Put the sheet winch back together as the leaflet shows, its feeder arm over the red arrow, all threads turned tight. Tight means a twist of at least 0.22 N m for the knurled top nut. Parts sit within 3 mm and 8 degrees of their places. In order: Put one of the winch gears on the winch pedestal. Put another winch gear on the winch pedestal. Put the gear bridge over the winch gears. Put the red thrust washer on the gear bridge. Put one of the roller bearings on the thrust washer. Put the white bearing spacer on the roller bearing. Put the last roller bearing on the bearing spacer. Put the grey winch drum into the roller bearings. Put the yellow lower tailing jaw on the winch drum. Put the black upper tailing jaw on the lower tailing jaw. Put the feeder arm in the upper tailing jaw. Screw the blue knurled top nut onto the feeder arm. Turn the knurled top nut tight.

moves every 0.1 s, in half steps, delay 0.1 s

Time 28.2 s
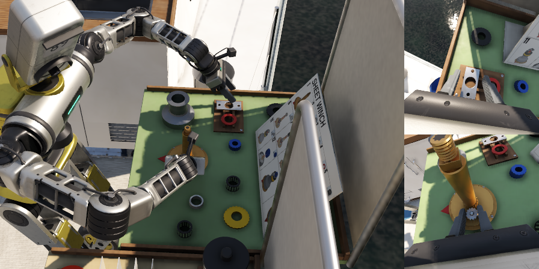C548 R499788484504571571600500494026e458720391 L538779548559581497495499400051e456745602

R500504500
hold
hold
hold
R500500500500500500519
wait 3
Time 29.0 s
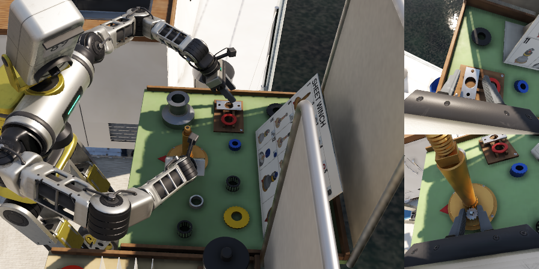C548 R499789484504571571600500494026e458721391 L538779548559581497495499400051e456745602

hold
hold
R499494497 L499506497
R499486491 L497514497
R500476483 L496526494
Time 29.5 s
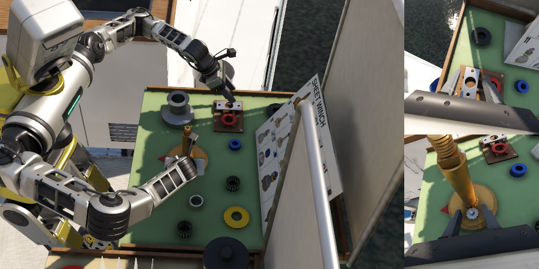C548 R499788483504571571600500494045e458720391 L538780548559581497495499400051e456745602

R498464476 L496538494502502501500
R498462476 L495542496
R499470480 L498534499
R499482487 L500526500
L500516500
